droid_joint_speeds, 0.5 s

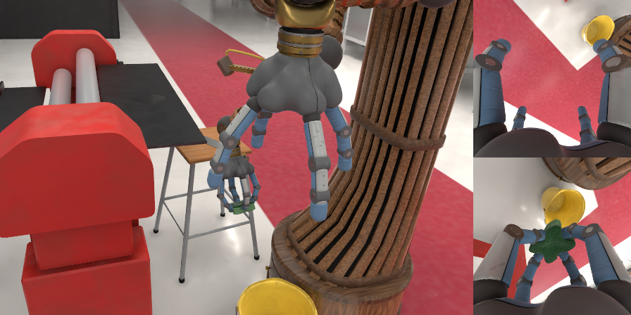R joints -62 65 137 87 133 68 31, 480 5 572, -10 37 -92, -4 92 38, 36, tips 0 -28 177, 34 0 178, 0 28 177, -34 0 178. L joints -2 84 78 79 -82 -100 15, 678 650 1091, 0 0 -100, 0 -100 0, 195, tips 0 110 179, 110 0 179, 0 -110 179, -110 0 179. Torso joints 369. Camera 944 1140 1390, -32 -83 -46, -94 33 6

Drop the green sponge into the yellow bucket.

[-0.17, -0.29, 0.07, -0.55, 0.25, -0.33, 0.18, 0.89, 0.000, 0.000, 0.000, 0.000, 0.000, 0.000, 0.000, 0.000, 0.000, 0.000, 0.000, 0.000, 0.00, 0.00, 0.00, 0.00, 0.00, 0.00, 0.00, 0.00, 0.000, 0.000, 0.000, 0.000, 0.000, 0.000, 0.000, 0.000, 0.000, 0.000, 0.000, 0.000, -0.001]
